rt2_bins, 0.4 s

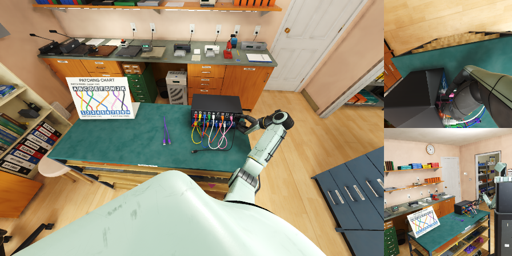R 603 387 994, -15 97 -16, -13 -18 -97, 9, tips 19 37 148, 20 78 150, 8 53 83, -13 48 78. Base. Head 59 52. Camera 69 65 1606, 32 53 -79, 86 -51 0

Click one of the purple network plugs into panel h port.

0 131 110 131 128 128 128 235 128 128 128 128 127 128 127 128 131 128 128 129 128 128 128 128 128
